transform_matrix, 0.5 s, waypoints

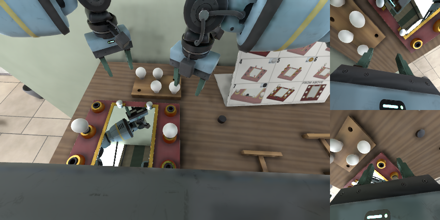R 475 -58 938, -1 0 -100, -51 -86 0, 64. L 547 171 940, -1 0 -100, -53 85 0, 64. Base. Camera 202 3 1235, 52 2 -85, 4 -100 0
right matrix: 0.863 -0.506 -0.006 0.475 -0.506 -0.863 0.001 -0.058 -0.006 0.002 -1.000 0.938; gripper: 0.064
left matrix: -0.850 -0.527 -0.006 0.547 -0.527 0.850 0.000 0.171 0.005 0.004 -1.000 0.940; gripper: 0.064
base: 0.000 0.000 0.000

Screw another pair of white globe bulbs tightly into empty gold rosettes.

right matrix: 0.925 0.379 -0.003 0.529 0.379 -0.925 0.003 -0.032 -0.001 -0.004 -1.000 0.929
left matrix: -0.105 -0.994 -0.003 0.621 -0.994 0.105 0.002 0.125 -0.002 0.003 -1.000 0.923
